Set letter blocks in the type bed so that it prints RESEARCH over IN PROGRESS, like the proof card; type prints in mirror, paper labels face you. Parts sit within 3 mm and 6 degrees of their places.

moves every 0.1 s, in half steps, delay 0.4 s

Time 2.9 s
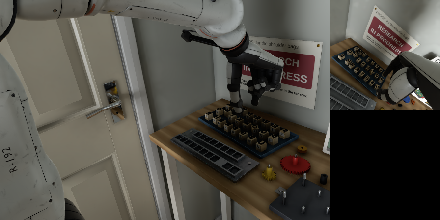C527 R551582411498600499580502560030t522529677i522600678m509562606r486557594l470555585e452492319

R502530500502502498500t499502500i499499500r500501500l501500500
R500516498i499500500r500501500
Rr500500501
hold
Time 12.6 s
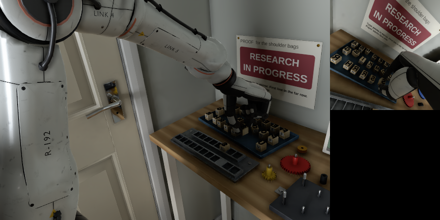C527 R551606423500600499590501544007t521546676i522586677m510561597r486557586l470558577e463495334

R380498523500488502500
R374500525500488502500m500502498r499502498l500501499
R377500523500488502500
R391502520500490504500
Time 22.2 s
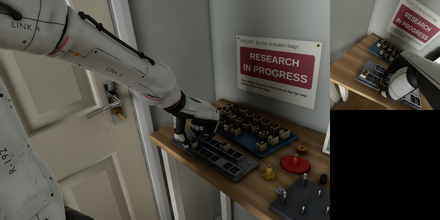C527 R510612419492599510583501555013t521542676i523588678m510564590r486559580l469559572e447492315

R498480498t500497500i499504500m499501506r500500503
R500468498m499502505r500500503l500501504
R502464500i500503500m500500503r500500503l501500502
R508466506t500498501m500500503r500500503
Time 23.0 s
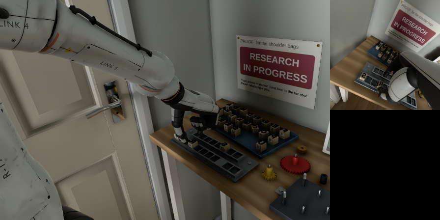C527 R510605419492599510583501555023t521536676i521598678m509561603r486557591l470556583e445492312

R583500587490510493500
R576504580492508494500
R563506564494508492500
R540510538496506492500
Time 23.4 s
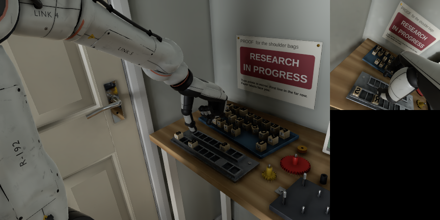C527 R521602430495600506586502552025t521534677i522599678m509561605r486557594l470555584e451492321

R519512519
R506510504
hold
R500502498
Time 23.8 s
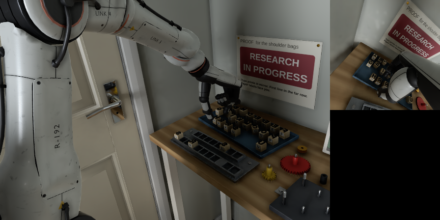C527 R537603445498600499589502546025t521534677i522599678m509561605r486557594l470555584e463497342

hold
hold
hold
R500506498t501505500i500497500
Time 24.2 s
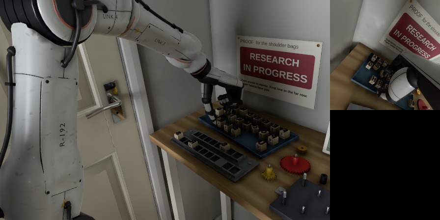C527 R538606447500600499589501546025t521534677i522599678m509561605r486557594l470555584e465499345

R500516498t501506500i500496500
R500522498
R498522498500502500500t500506500i500494500
R500518498t500510500i500489500
R500510498t499505500i500489500
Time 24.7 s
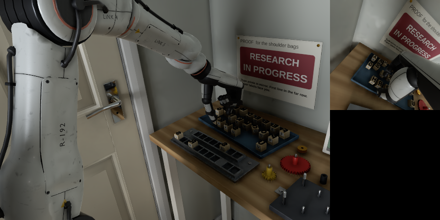C527 R538606447500600499589500546024t521535677i522598678m509561605r486557594l470555584e465499345

R500504498t500505500i500495500
Rt500503499i500498499
Rt501509497i501495498m500500497r500500497l500501498
Rt501513496i501489497m500499495r500500496l501500496
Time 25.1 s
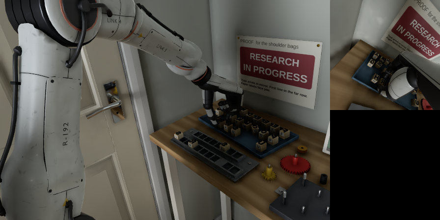C527 R538611447500600499589501545012t522544677i522591678m509561605r486557594l470555584e466500347

R498496498i502488496m500499495r500500496l501501496
R498488498i502487496m500500495r500500496l501501496
R500478498t501512496m500500495r500500496l501501496
R500464498r500501496
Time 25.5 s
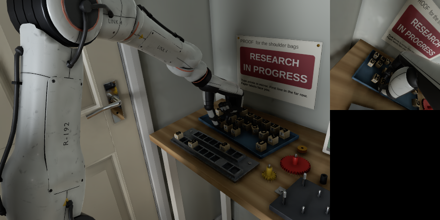C527 R538612447500600499589501545007t521546677i522588678m509562605r486557593l470555584e466500348

R498456496m500500496r500501496l500501497
R495456490500498500500t501512497m500500496r500501496l500501497
R485466479500496500500
R469480452500490500500m500500496r499501497l500501497
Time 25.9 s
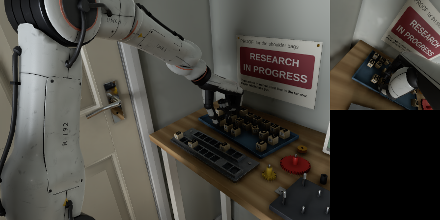C527 R538610447500600499589501545006t521547676i522587678m509562599r486557588l470557579e465500347

R452492427500486500500
R445500417500484502500m500501497r499502498
R446506421500484502500
R461510442498488502500m500502498r500502498l500501499
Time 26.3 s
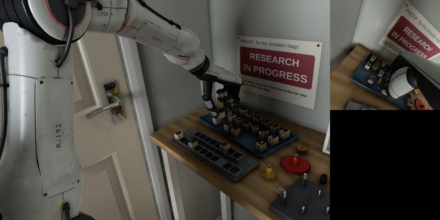C527 R537602445500600499589500546006t522547676i522587678m509562594r486558583l470558575e463497342

R480512467498494502500
R493512490
R498510498
hold
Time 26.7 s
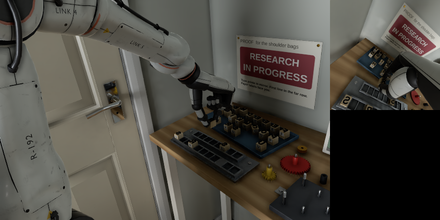C527 R526601429501600500583500556006t522547676i522587678m510562590r486559581l469559573e453493325

hold
R500498498
hold
R500500498
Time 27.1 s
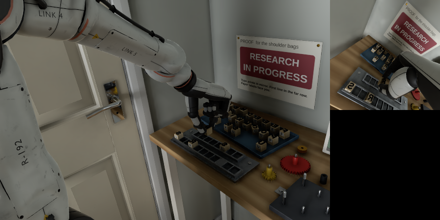C527 R523604424500600499581500559006t522548676i522587678m510564589r486560579l469560572e452492322

R500508498
R498516498500502500500
R498520498
R500522498500502500500
R500520498
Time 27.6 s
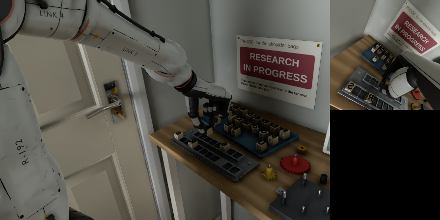C527 R523604424500600499581501558006t522548676i522586678m510564589r486560579l469560572e452492322

R500518498
R500514498
R500510500
hold
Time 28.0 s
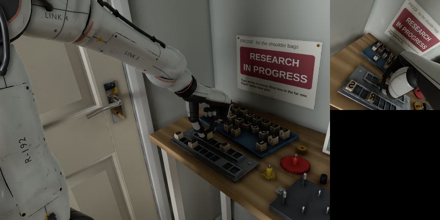C527 R523608424500600498582501557006t522548676i522586678m510564589r486560579l469560572e453492324

hold
R500500498
hold
Rt501509498i501492498r500501500
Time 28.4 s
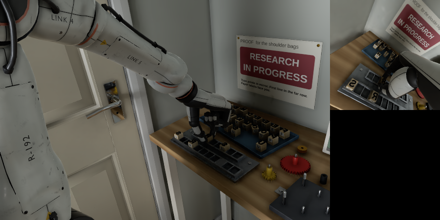C527 R523612424500600498582501557006t522548676i522586677m510564589r486560579l469560572e454493326

Rt500503499i500497499
Rt500500499i500500499r500499500
Rt500499500i500501500r500499500
Rt500499500i500501500
Rt500498500i500502500
Rt500494500i499506500m500499502r500500502l500499502
Rt500493500i499507500m500500503r500499502l500500504
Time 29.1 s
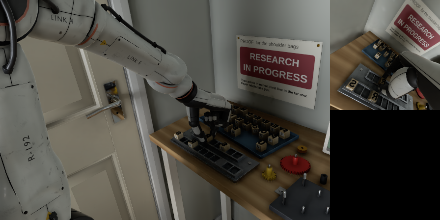C527 R523612424500600499582501557009t521546676i522588678m510564589r486561580l469560572e454493326

Rt500495500m499498510r500498508l500498505
Ri500501500m499499506r500498506l501497508
Rm499499510
R500490500m500500507r500500503l501500504
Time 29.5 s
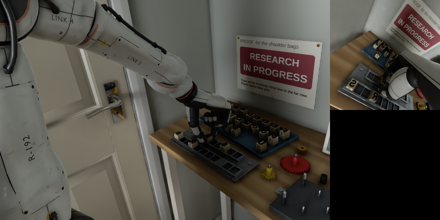C527 R523612424500600498582501557015t521542676i522592678m510563590r486560581l469559573e454493326

R498480498t500496500i500502500m500500507r500500503l501500502
R498468498l501500502
R500464500m500501502r500500503
R508466504r500500503l500499502
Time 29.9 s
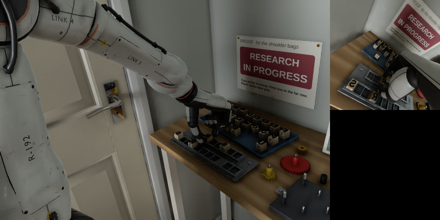C527 R523612424500600498582501557019t521539676i521596678m509561600r486557587l469556581e454493326

R517474511500504500500
R540484528500508500500m500500501r499500502
R562494546500512500500
R573502554500514500500
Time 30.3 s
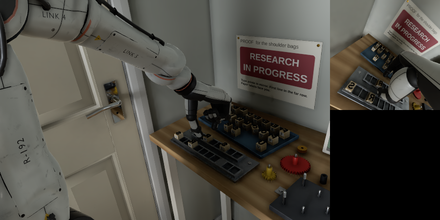C527 R523605424500600499582501557024t521535676i522598678m509562605r486557591l470556583e452492323

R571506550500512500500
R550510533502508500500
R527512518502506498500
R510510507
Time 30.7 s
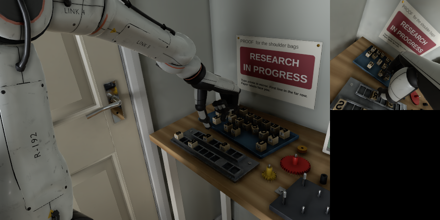C527 R533602432500600499586501552024t521535676i522598678m509562605r486557593l469555585e456493330

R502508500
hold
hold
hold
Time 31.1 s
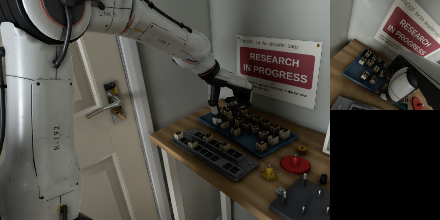C527 R542605439499600498588502547024t521535676i522598678m509562605r485557593l469555585e464497340

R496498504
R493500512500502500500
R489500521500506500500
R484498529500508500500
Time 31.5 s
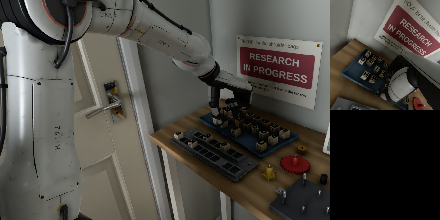C527 R542606439499600499589501546024t521535676i522598678m509562605r485557593l469555585e464497341

R487496525500508498500
R491500516t501502500i500498500
R496506506t501504500i500496500
R498516500t500504500i500496500
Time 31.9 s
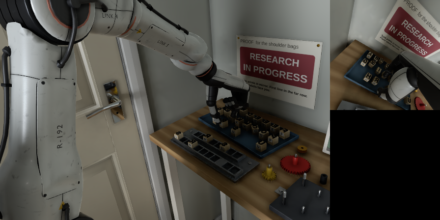C527 R541606442499600499590501544024t521535676i522598678m509562605r485557593l469555585e465498343

R500522498t500503500i500496500
R500522498t500505500i500493500
R500516498t500510500i501489500
R498510498t500510500i501490500
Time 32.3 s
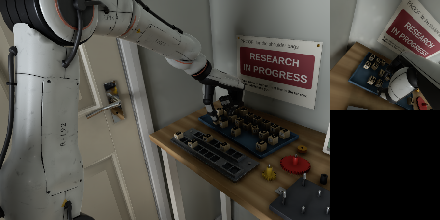C527 R539607446500600499591500541021t522537676i522596678m509562605r485557593l469555585e465499346

R498504498t500502500i500497499m500500499l501500499
Rt501505498i501494497m500500496r500500497l501501497
R500500498t501510497i501489496m500499495r500500496l501501496
Rt501511497i501490497m500500495r500500496
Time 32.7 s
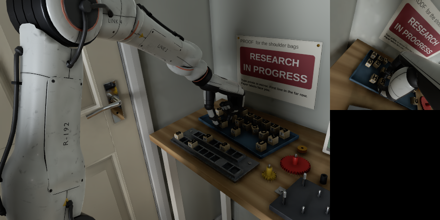C527 R539612446500600499591501541009t522545676i522588678m509562605r485557593l469555585e466500348

R500496498t501511497m500500495r500500496l501501496
R498488498m500500495r500501496
R498478498t501511497i502490497m500500496r500501496l501501497
R500464498m500500496r500501496l500501497
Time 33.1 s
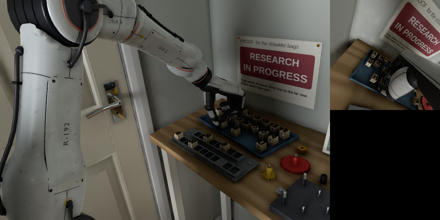C527 R539612446500600499591500541007t522545676i522586677m509562602r486557590l470556582e466500348

R500456496m500500496r500501496l500501497
R501458488
R500468472500496500500m500500496r500501496l500501497
R501480438500492500500
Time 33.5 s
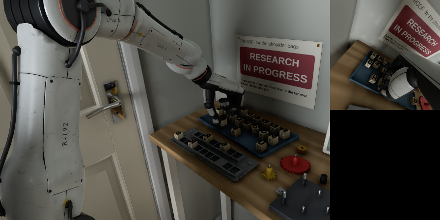C527 R539609446500600499591500541007t522546676i522586677m509562596r486558586l470558578e465500347

R504490402500488502500m500501497r500501497l500501497
R503498374500484502500m500502498r499502499
R504500360500484500500
R503502368500484500500
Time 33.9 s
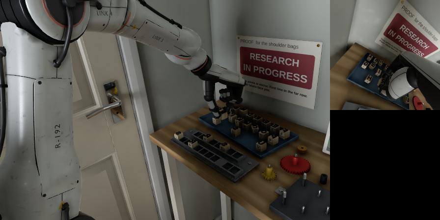C527 R539601441501600499590500543007t522546676i523586677m510562591r486559581l469559574e463497342

R502506386500486502500
R502510426498492502500
R502512462
R501512486496498502500
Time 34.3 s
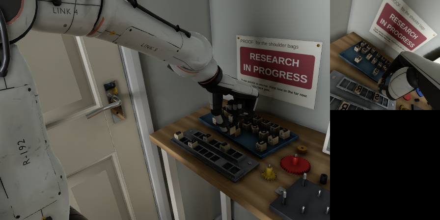C527 R540601414501600500584500554008t522546676i523586677m510564589r485560580l469560572e455492324

R500508496
hold
R500500500
hold
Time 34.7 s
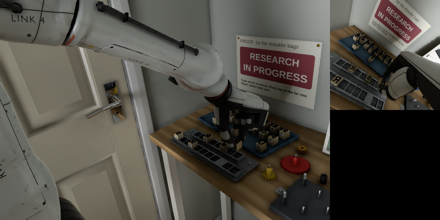C527 R540603400500600500581500558008t522546676i523586677m510564589r485561580l469560572e447492315

hold
R500506500500502500500
R500516500500504500500
R500522500
R500520500500502500500
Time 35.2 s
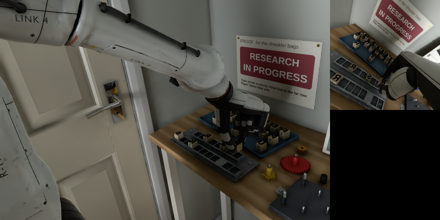C527 R540604400500600499581501559008t522546676i523586677m510564589r485561580l469560572e448492316

R500520498
R500518498t501508498i500493498r500501499
R500514498t500503499i500498499r500500499
R500508498t500499500i500501500r500499500
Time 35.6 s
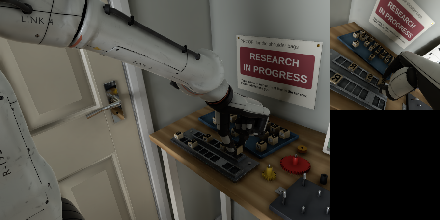C527 R540607400499600499582501557008t522546676i523586677m510564589r485561580l469560572e449492317

Rr500500501
Rt500498500i500502500
R500500500t500497500i500502500
Rt500495500i500504500
